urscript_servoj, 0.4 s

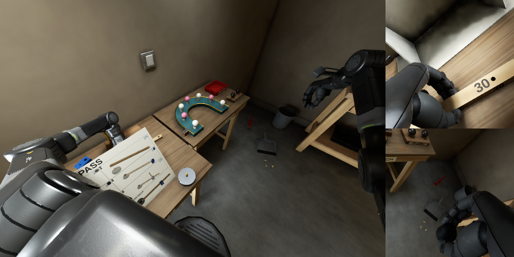R joints 81 13 -32 39 35 -80 -8, 704 -236 313, -4 -13 -99, 97 24 -7, 22, tips 15 27 124, 24 63 125, 6 65 125, -10 42 56, -22 42 51. L joints 10 69 -25 65 100 -98 -132, 243 543 17, -8 4 -100, 42 91 0, 19, tips 15 -30 124, 24 -64 125, 6 -64 125, -10 -40 64, -21 -39 57. Torso joints 385. Base. Head 25 47. Camera 65 36 656, 62 29 -73, 42 -91 0
servoj([1.4134, 0.2305, -0.5632, 0.6787, 0.6074, -1.3906, -0.1325]) # right
rq_move(197) # right
set_thumb([0.015, 0.027, 0.124]) # right
set_index([0.024, 0.063, 0.125]) # right
set_middle([0.006, 0.065, 0.125]) # right
set_ring([-0.010, 0.042, 0.056]) # right
set_little([-0.022, 0.042, 0.051]) # right
servoj([0.1750, 1.1978, -0.4300, 1.1272, 1.7475, -1.7021, -2.3084]) # left
rq_move(205) # left
set_thumb([0.015, -0.030, 0.124]) # left
set_index([0.024, -0.064, 0.125]) # left
set_middle([0.006, -0.064, 0.125]) # left
set_ring([-0.010, -0.040, 0.064]) # left
set_little([-0.021, -0.039, 0.057]) # left
set_torso([0.385])
set_base([0.000, 0.000, 0.0000])
set_head([0.4359, 0.8213])

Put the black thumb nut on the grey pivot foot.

servoj([1.4128, 0.2315, -0.5630, 0.6805, 0.6077, -1.3913, -0.1323]) # right
rq_move(236) # right
set_thumb([0.019, 0.059, 0.111]) # right
set_index([0.021, 0.046, 0.119]) # right
set_middle([0.006, 0.050, 0.119]) # right
set_ring([-0.010, 0.043, 0.056]) # right
servoj([0.1511, 1.2457, -0.4040, 1.1832, 1.7878, -1.7153, -2.2759]) # left
rq_move(245) # left
set_thumb([0.017, -0.054, 0.114]) # left
set_index([0.022, -0.052, 0.121]) # left
set_middle([0.006, -0.051, 0.120]) # left
set_ring([-0.010, -0.040, 0.059]) # left
set_little([-0.020, -0.039, 0.054]) # left
set_base([0.000, 0.000, -0.0006])
